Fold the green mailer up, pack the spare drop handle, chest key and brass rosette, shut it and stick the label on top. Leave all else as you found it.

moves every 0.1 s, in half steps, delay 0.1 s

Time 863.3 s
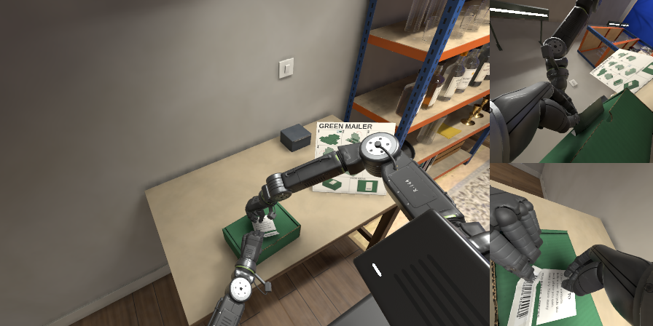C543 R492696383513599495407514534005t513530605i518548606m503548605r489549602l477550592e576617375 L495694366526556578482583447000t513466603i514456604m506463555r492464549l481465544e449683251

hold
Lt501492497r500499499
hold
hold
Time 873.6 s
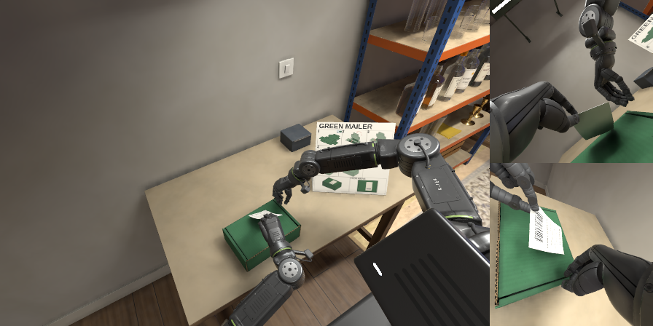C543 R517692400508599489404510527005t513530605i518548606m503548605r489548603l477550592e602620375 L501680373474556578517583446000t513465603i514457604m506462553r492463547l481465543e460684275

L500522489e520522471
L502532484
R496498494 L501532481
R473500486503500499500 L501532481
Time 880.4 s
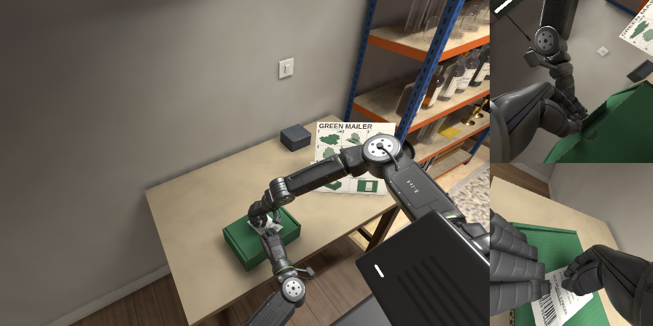C543 R494699380513599496405513527005t513530605i518548605m503548605r489548603l477550592e578619375 L502694366474556578517583446009t512476604i513445605m505463562r492466555l482467550e463690265

L500494478t500498500i499502500
L485494477491508496500t500496499i500504499
L469492481481516495500t500499500i500502500
Rm500504501 L453492488472522496500t500498499i500503499
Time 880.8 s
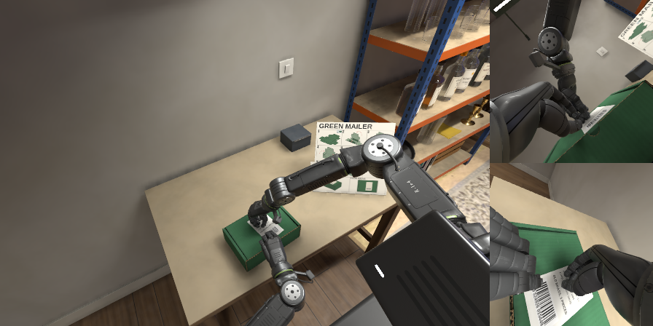C543 R494699380513599496405513527005t513530605i518548605m503548605r489548603l477550592e578619375 L501694363477559577516581443006t512474604i513448605m505463562r492466555l482467550e462690263

Ri500507502 L448492491468524494500t501494499i501506499m500500498r500500498l500500498
L445490494468524494500t500500501i500500501m500500501r499500500l500501500
L444490496468524494500t500498500i500502500m500500499r500500499
L437496503472522494500t500502501i500499501m500500501r500500501l500500501
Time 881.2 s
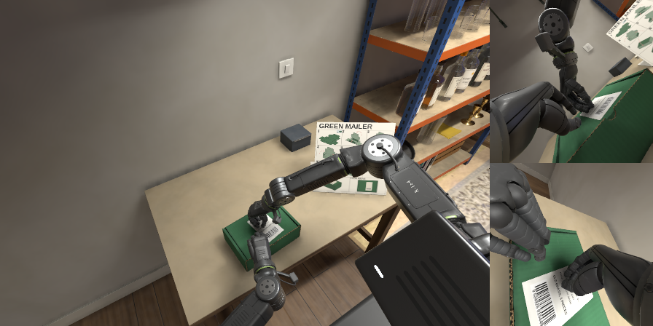C543 R494699380513599496405513527005t513530605i517548605m503549605r489548603l477550592e578619375 L491694362490575566508566426003t513472604i513450605m505463562r491466555l482468550e445678260

L432504510479518494500t500499500i500502500e438430495
L435516518486510497500t501495498i501506498m500500499r500500499l500499499
L447522520t500499500i500501500m500500501r500500501l501500500
Rm499502502 L466528515t500496499i500504499m500500499r500500499l501500500
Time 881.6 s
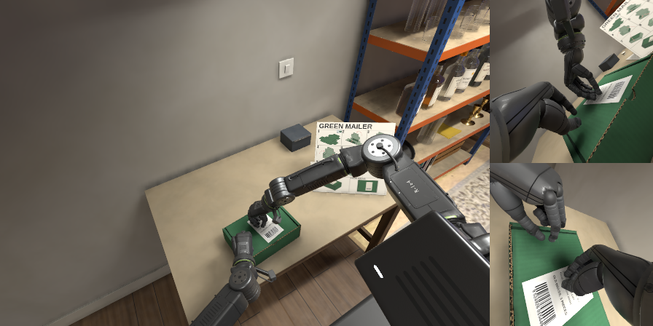C543 R494699380513599496405513527005t513530605i517547605m503549605r489548603l477550592e578619375 L481695364497581559504559419000t513470603i514454604m505463562r492466555l482467550e437669259

R503506497i501508502 L484526507t500494498i501506498m500500498r500500498l500500498
R513504482 L496518500t500501501i500499501m500500501r500500501l499500500
R524504464e508494501 L500508500t500502501i500499500m500500501r500500501l500500501
R531504452m500502501 Lt500500501i501504499m500500501r500499500l501500500
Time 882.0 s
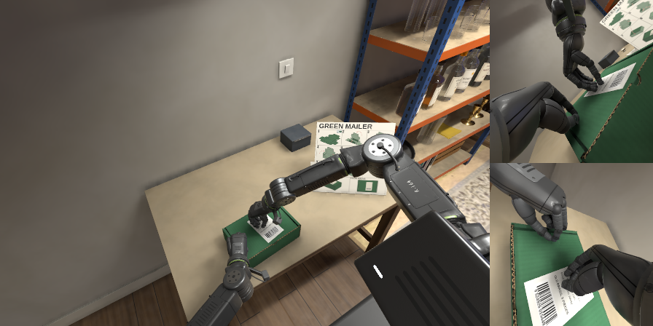C543 R495699379513599497405513527007t513530605i518550606m503549606r489548603l477550592e579618375 L478699365497581559504559419000t514464602i514454605m505463561r492466555l482467549e437669259

R532506446i501503501m501501500 Lt499505502i500499500m500500501r500500501l501500501
R532508446i501501500m501500500 Lt499507503
R534508451i501499500m501498499 Lt498508503r500500501l500500501
R542508475i500498500 Lt498509503
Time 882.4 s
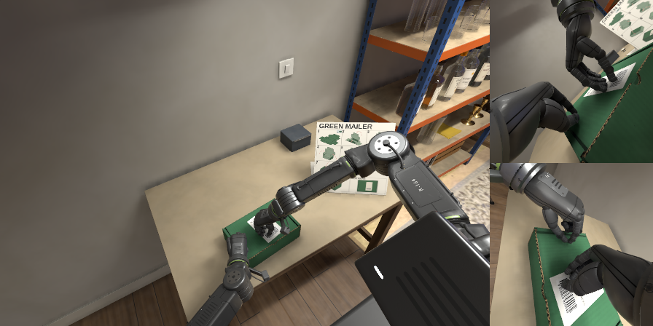C543 R499699370512599497405513527009t513530605i518553607m503550607r489548603l477550592e582617375 L478699365497581559504559419000t514464603i514452605m505464563r492466556l483467550e437669259

R548506503i500498500m500498499 Lt498511503
R552506526i500497499 Lt498512503
R550506536i500496499e540496501 Lt498513503
R533504543i500497499e522494500 Lt498514503
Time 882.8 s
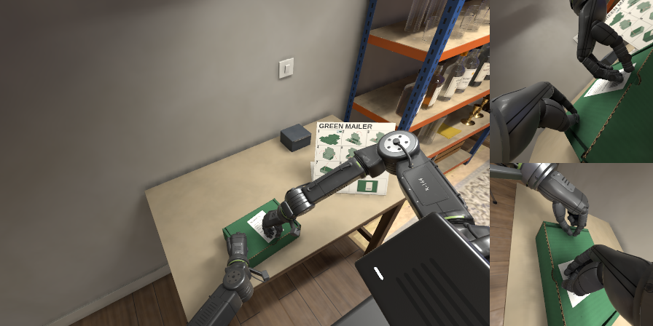C543 R508699371512599496404513527006t513530605i518549606m504548606r489548603l477550592e590617376 L478699365497581559504559419000t513464603i514452605m505463563r492466556l482467550e437669259

R511502545501500498500 Lt498515503
R488500547i499500500
R473498548 Lt497516504
R467498547i499502501 Lt497516504
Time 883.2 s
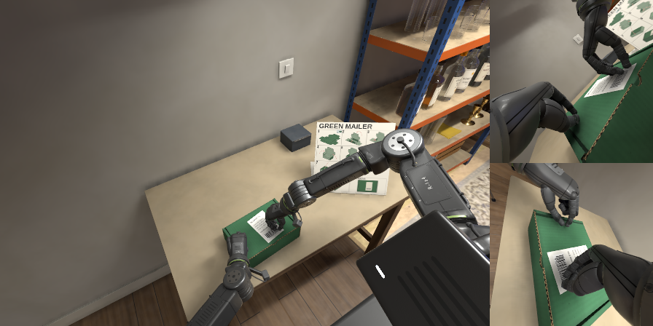C543 R508699378513599496405513527003t513530605i518545605m504547605r489548603l477550592e591616376 L478699365497581559504559419000t513465603i514452605m505463563r492466556l482467550e437669259

R464498548i500503501 Lt497517504
R462498548i500504501m499502501 Lt498518503
R463498546m499503501 Lt498519503
R460498532i500505501e458514497 Lt498520503
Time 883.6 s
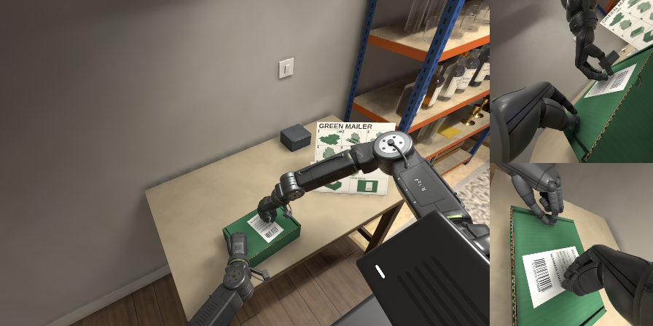C543 R502699386513599496405514527003t513530605i517545605m503546605r489548603l477550592e585617376 L478699365497581559504559419000t513465604i514452605m505463563r492466556l482467550e437669259

R457498516e455512495 Lt497521503
R455500494i501505501m500503501e455506494
R455500476e453506493 Lt497522503
R458500465e458504492
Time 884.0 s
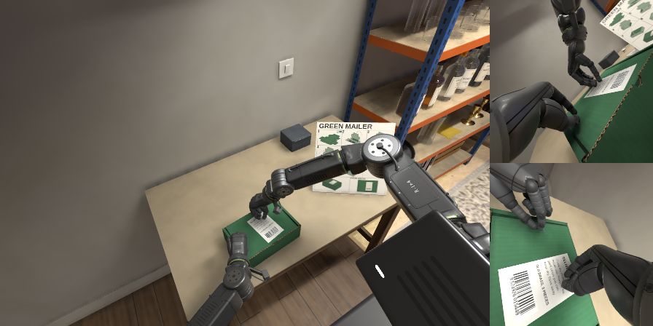C543 R494699388513599496405514527004t513530605i517547605m503548605r489548603l477550592e578618375 L478699365497581559503559419000t513466604i514452605m505463563r492466556l482467550e437669259

R468500460e464500493 Lt498523502
R491502456
R514502452i500504502m501502502 Lt498524502
R532502450 Lt497524503
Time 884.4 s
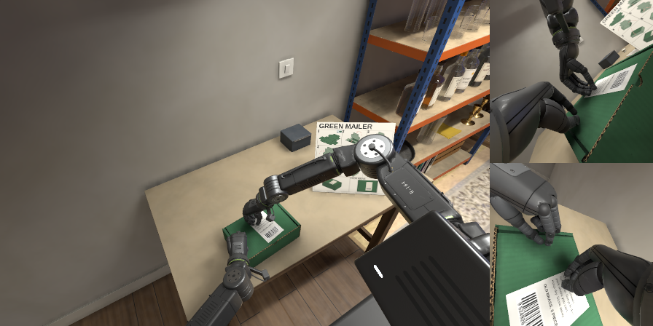C543 R490699381513599497405513527005t513530605i518548605m503549605r489548603l477550592e573617374 L478699365497581559504559419000t513467603i514452605m505463563r492466556l482467550e437669259

R541498454 Lt497524504
R549472474i500501500
R549444495i500499500m500499500e551462502
R536442507i500497499m499498499 Lt497525503
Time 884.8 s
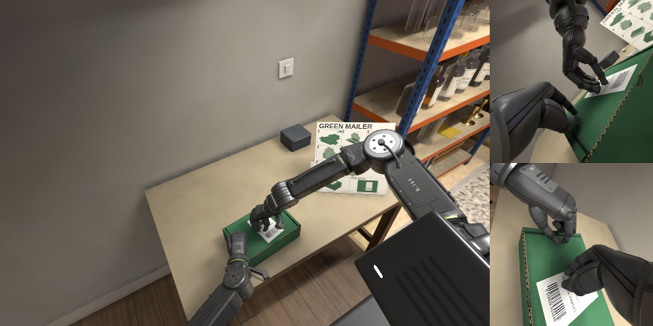C543 R497697375513599497405513527008t513530605i518551606m504550607r489548603l477550592e578614375 L478699365497581559504559419000t513467604i514452605m505463563r492466556l482467550e437669259

Ri500497499
hold
Rm500499499
hold
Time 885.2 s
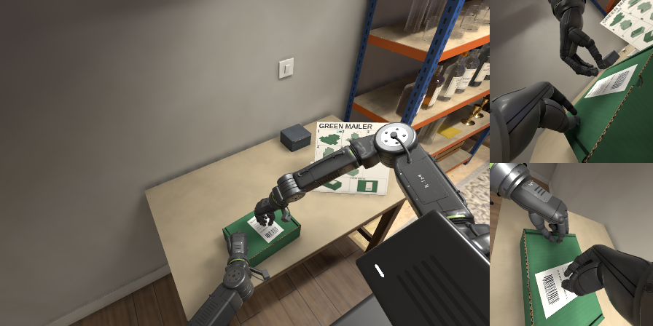C543 R500691376513599497405513527005t513530605i518548605m503548606r489548603l477550592e583609374 L478699365497581559504559419000t513467604i514452605m505463563r492466556l482467550e437669259

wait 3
R500498500 Lt497525503
hold
hold
R525492514501506503500t500498500i500502500m500503500r500503500l500502500 L497490492
R548486527503510503500l500503500 L493470484t497528502i499498500e479472498
R567482537502514505500t500496500i500504500m500505500r500505500l500505500 L485460477e468454494
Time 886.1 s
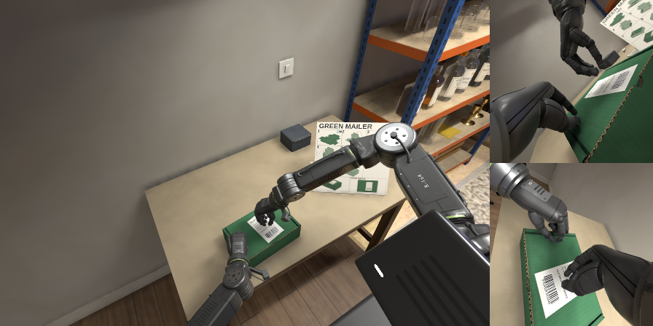C543 R501691377513599497405513528005t513530605i518548605m503548605r489548603l477550592e584609375 L478698365497581559504559419000t513469604i514452605m505463563r492466556l482467550e436668259

R574480537502516505500t500498500i500502500m500502500r500502500l500502500 L481462471t497521499i499496500e466448489
R576480538502516505500t500495500i500505500m500505500r500505500l500504500 L475466469502498501500t500507499i500496500e471454480
R574480537502516505500t500498500i500502500m500502500r500502500l500501500e580512492 L472470466t501492499
R572480536502516505500t500494500i500506500m500506500r500505500l500505500e585526490 L471472465503498499500t502484499i499496500
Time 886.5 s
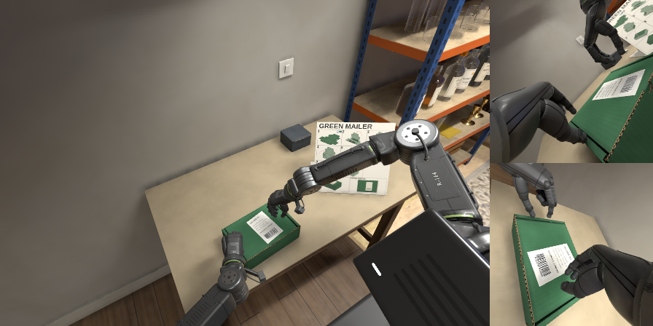C543 R513688383509600497407509536013t513527605i518552605m503552605r489553603l477555592e598608374 L475692361497581559504559419026t510495606i513449605m505463563r492466556l482467550e431660257

R573482539502516505500t500498500i500502500m500502500r500501500l500502500e582530487 L469474464t502505500i500496500m500500499
R573480539502518505500t500494500i500506500m500506500r500506500l500506500 L469474464502498501500t501492499i499495500
R573480539504516506500t500498500i500502500m500501500r500502500l500502500 L468474466t501496499i500494500
R574480537504516506500t500493500i500506500m500506500r500506500l500506500 L468474466502498501500t501492499
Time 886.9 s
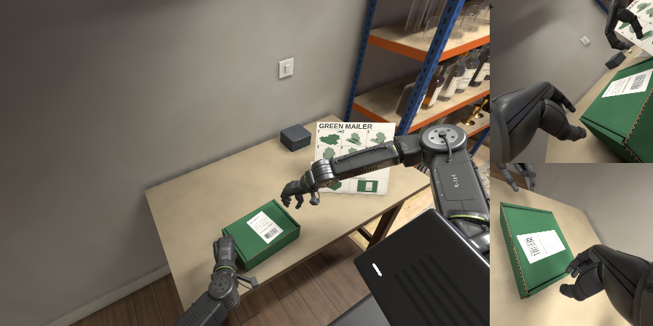C543 R525685390505600498411505546022t513522605i518557605m503557605r489557603l477559592e613612371 L469688355496580560505560420022t512489606i513445605m505463562r492466556l482467550e427654250

R573480539502516505500t500498500i500501500m500501500r500501500l500502500 L468474466t500499499i500495500
R574482537502516505500t500493500i500506500m500506500r500506499l500507500 L469476464502498501500t500503500i500496500
R570482535502516505500 L471474465
R548486525m500504500 L469474464502498501500t500504500i500496500
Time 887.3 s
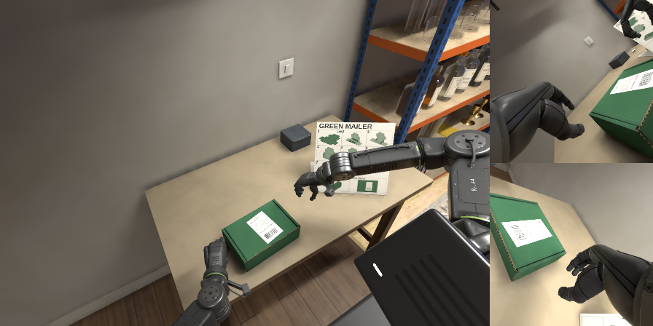C543 R538682397501600499416501554031t512517605i518561605m503561605r489561602l477564592e626614366 L464684349496580560505560420019t513483604i513439605m505463562r492466556l482467550e425649242

R525492512502506501500r500502500 L470476467
L479484477
hold
L497494497
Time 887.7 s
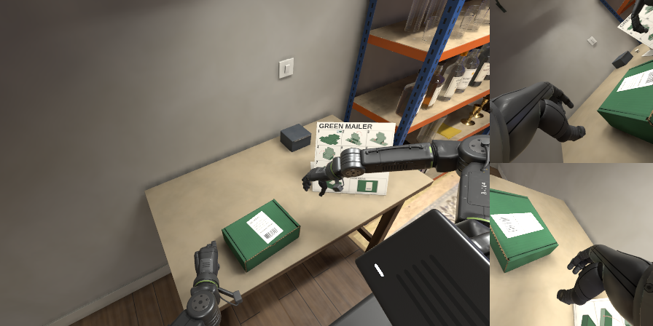C543 R544681400500600500419499558039t512513605i518565605m503565605r489566602l477568592e631615363 L458680344495579561506561421024t512486604i513435605m505463562r492466556l482467550e425643235

hold
R501496498
hold
hold
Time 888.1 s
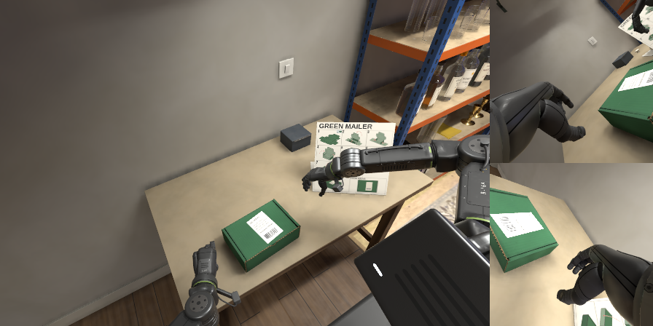C543 R544681401500600500419500558039t512513605i518565605m503565605r489566602l477568592e631615363 L458680344495579561506561421024t512486604i513435605m505463562r492466556l482467550e425643234

hold
R501496498
hold
hold
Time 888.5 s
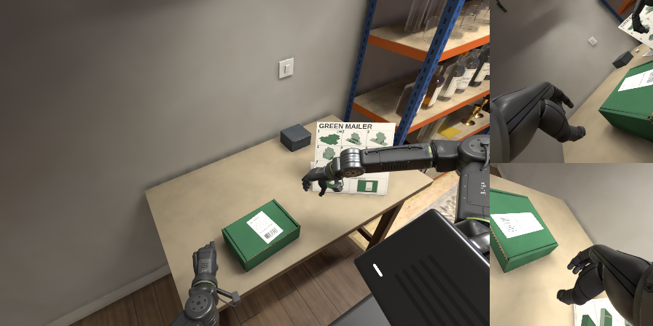C543 R544681400500600500419500558039t512513605i518565605m503565605r489566602l477568592e631615363 L458680344495579561506561421024t512486604i513435605m505463562r492466556l482467550e425643234

R501496498
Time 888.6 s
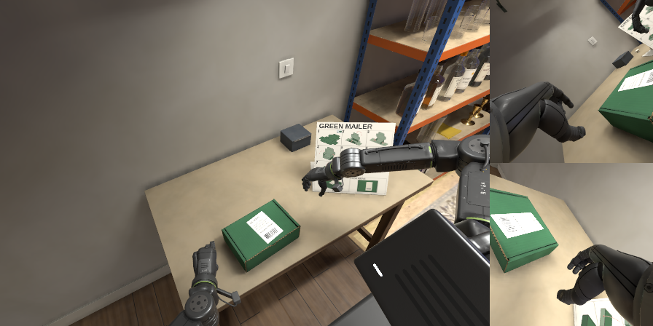C543 R544681400500600500419500558039t512513605i518565605m503565605r489566602l477568592e631615363 L458680344495579561506561421024t512486604i513435605m505463562r492466556l482467550e425643234

done
